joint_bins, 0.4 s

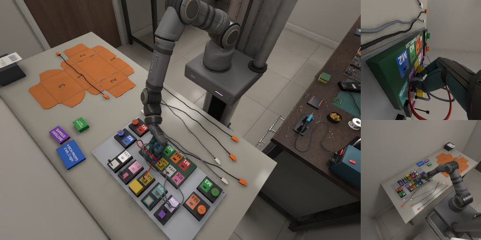R joints 15 50 13 103 -78 -41 -25, 574 104 40, 70 10 -70, -2 99 13, 1, tips 14 31 104, 13 50 105, 5 38 53. Torso joints 578. Base. Camera 747 357 696, -45 -36 -82, -67 74 5

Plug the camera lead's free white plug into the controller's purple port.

123 125 127 129 130 137 124 0 129 128 129 128 128 128 128 128 128 128 128 128 128
